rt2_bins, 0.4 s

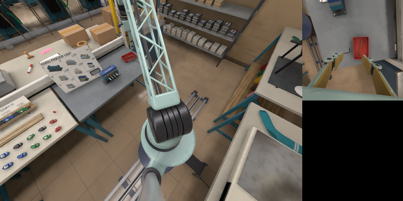R 749 -653 1018, 1 -2 -100, 86 -51 2, 80. Base. Camera 14 152 1653, 26 -44 -86, -86 -51 0

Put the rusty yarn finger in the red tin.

0 108 145 133 128 128 128 139 128 128 128
